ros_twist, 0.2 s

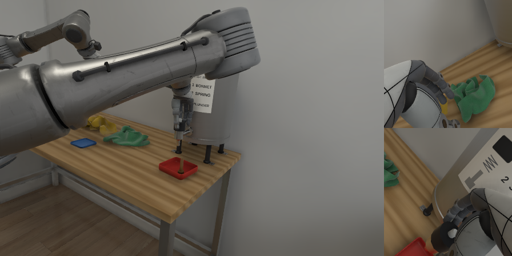R 709 -79 984, 0 -2 -100, 93 37 -1, 52, tips 13 17 134, 25 85 135, 7 85 135, -11 85 132. L 601 242 1072, 0 0 -100, -97 -26 0, 36, tips 14 -25 134, 25 -76 135, 6 -77 135, -11 -77 131. Camera 39 -595 1226, 79 54 -29, 58 -81 10

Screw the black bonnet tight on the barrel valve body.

right_twist: {linear: {x: 0.007, y: -0.005, z: 0.002}, angular: {x: 0.00, y: 0.01, z: 0.80}}
right_gripper: {position: 0.052}
right_thumb: {thumb_x: 0.000, thumb_y: 0.000, thumb_z: 0.000}
right_index: {index_x: 0.000, index_y: 0.000, index_z: 0.000}
right_middle: {middle_x: 0.000, middle_y: 0.000, middle_z: 0.000}
right_ring: {ring_x: 0.000, ring_y: 0.000, ring_z: 0.000}
left_twist: {linear: {x: 0.001, y: -0.003, z: 0.000}, angular: {x: 0.00, y: 0.00, z: 0.00}}
left_gripper: {position: 0.036}
left_thumb: {thumb_x: 0.000, thumb_y: 0.000, thumb_z: 0.000}
left_index: {index_x: 0.000, index_y: 0.000, index_z: 0.000}
left_middle: {middle_x: 0.000, middle_y: 0.000, middle_z: 0.000}
left_ring: {ring_x: 0.000, ring_y: 0.000, ring_z: 0.000}
